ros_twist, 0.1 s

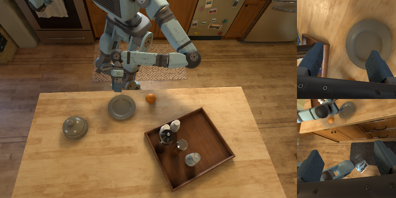R 402 -38 1361, 20 80 -57, 78 -48 -39, 94. L 480 448 1088, 60 47 -65, -29 -63 -72, 80. Camera 771 866 1879, -40 -27 -88, -65 76 6

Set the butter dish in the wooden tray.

right_twist: {linear: {x: 0.000, y: 0.000, z: 0.000}, angular: {x: 0.00, y: 0.00, z: 0.00}}
right_gripper: {position: 0.094}
left_twist: {linear: {x: -0.136, y: -0.075, z: -0.178}, angular: {x: 0.68, y: 0.14, z: -0.15}}
left_gripper: {position: 0.077}
